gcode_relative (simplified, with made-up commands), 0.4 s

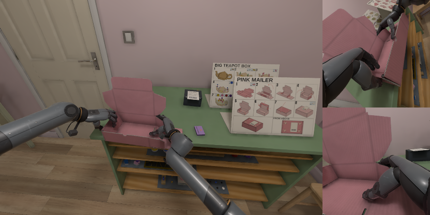R 672 14 828, 45 68 -58, 89 -26 38, 77, tips 26 1 124, 28 96 124, 6 93 125, -16 88 121. L 645 247 861, 29 -11 -95, -47 85 -24, 33, tips 13 -21 123, 25 -67 124, 6 -74 124, -15 -75 112. Base. Camera 133 -4 1322, 83 -2 -56, -3 -100 0

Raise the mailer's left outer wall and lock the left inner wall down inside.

T1 G91 G1 X0.0 Y0.0 Z0.0 A0.0 B0.0 C0.0 S78.8
T2 G91 G1 X-1.7 Y-2.0 Z-6.4 A7.4 B-4.5 C-4.7 S27.4
T2 M100 (thumb) 0.5 -1.1 -0.3
